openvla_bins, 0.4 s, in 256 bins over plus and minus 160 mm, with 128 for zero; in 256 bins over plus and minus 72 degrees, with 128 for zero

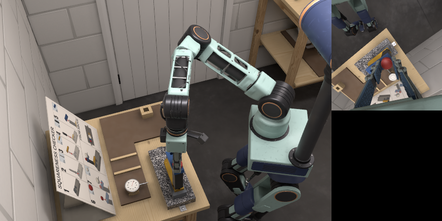R 39 174 1264, 3 66 75, -8 75 -66, 32. Base. Camera 1295, -3 -66 -75

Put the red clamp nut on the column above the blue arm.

127 128 129 130 169 176 1 128 128 128
